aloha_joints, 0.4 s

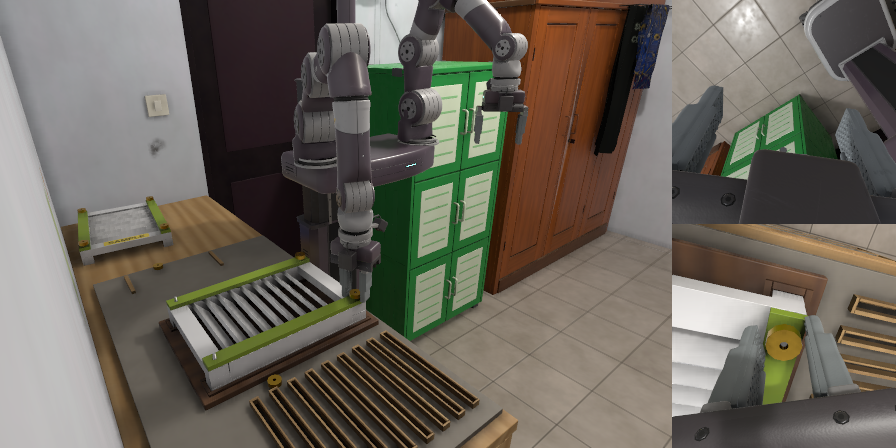R joints 20 42 17 114 0 7 45, 369 -304 96, 0 0 -100, 91 41 0, 34. L joints 5 -7 14 122 0 50 -50, 328 210 354, 0 0 -100, -71 -70 0, 94. Torso joints 851. Base. Camera 982 -780 592, -75 53 -39, 58 81 -2
[0.083, -0.116, 0.250, 2.132, 0.004, 0.876, -0.876, 1.00, 0.357, 0.729, 0.303, 1.982, 0.004, 0.128, 0.785, 0.36, 0.851, 0.000, 0.000, 0.000]

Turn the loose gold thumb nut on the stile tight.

[0.083, -0.117, 0.250, 2.132, 0.004, 0.876, -0.876, 1.00, 0.357, 0.722, 0.316, 1.975, 0.011, 0.128, -0.086, 0.36, 0.851, 0.000, 0.000, 0.000]
